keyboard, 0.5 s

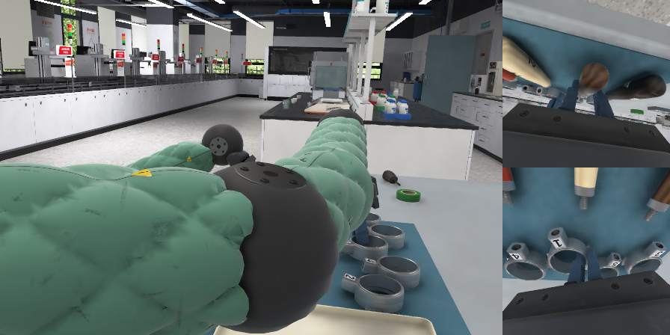R 218 309 777, 27 96 6, -23 0 97, 7. L 85 310 873, 68 72 -14, 20 1 98, 27. Camera 1218, 1 22 97, 100 -3 0

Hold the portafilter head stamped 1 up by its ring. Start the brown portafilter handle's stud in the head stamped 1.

R> a3 r55 s35 i2 e8 j10 x6 L> d2 r72 s36 i12 e9 j3 x27
